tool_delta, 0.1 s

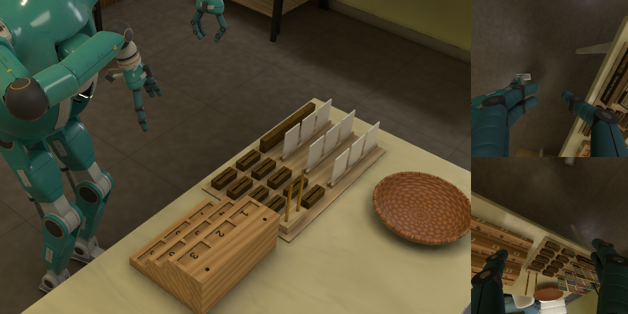R -182 1006 1398, 30 96 2, 9 -5 99, 126, tips 0 -75 146, 12 74 147, -12 74 147. L -34 1007 1812, 0 100 0, 89 1 -45, 36, tips 0 27 145, 12 -26 146, -12 -26 146. Base. Camera 2025, 3 64 77, 100 -5 0

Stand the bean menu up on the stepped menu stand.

R500500500t500500500m500500500 L503499506500500497501t500501500i500499500m500499500
